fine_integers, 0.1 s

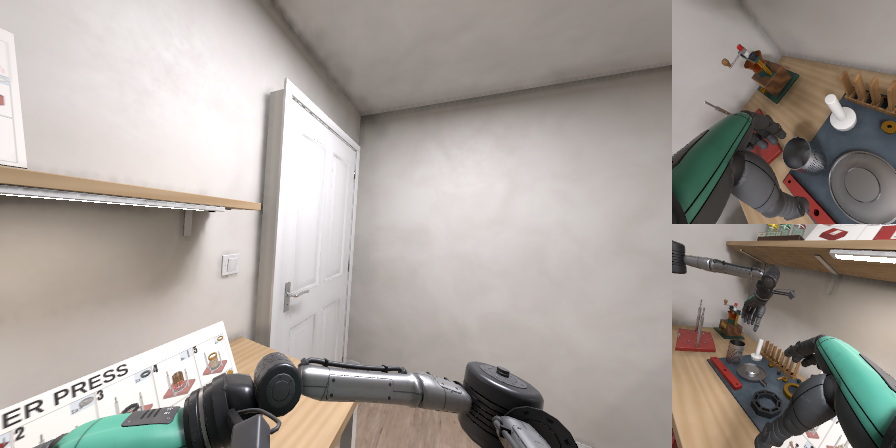R 375 1 271, -4 64 -77, 49 68 54, 96, tips 15 -12 123, 21 106 124, 4 106 125, -13 107 122, -28 104 102. L 464 447 231, -1 0 -100, -5 -100 0, 79, tips 15 0 124, 21 -94 125, 4 -94 125, -12 -95 122, -28 -96 106. Base. Head -43 -4. Camera 112 -60 551, 73 -69 -1, -69 -73 7
37519,129,27146,-6859,-26815,-9554,9600,1494,-1204,12306,2111,10565,12424,395,10633,12532,-1254,10669,12162,-2815,10436,10223,46399,44682,23137,31377,-856,-85,7940,1514,17,12401,2097,-9422,12514,412,-9423,12541,-1240,-9478,12157,-2762,-9609,10640,0,0,0,-7589,-619

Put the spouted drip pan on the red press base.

37456,64,27169,-6855,-26818,-9562,9600,1492,-1200,12307,2112,10562,12425,393,10631,12533,-1256,10666,12164,-2816,10434,10224,46335,44621,23198,31381,-858,-59,7920,1530,36,12398,2099,-9355,12529,411,-9441,12541,-1246,-9495,12158,-2820,-9612,10715,732,785,-522,-7588,-619
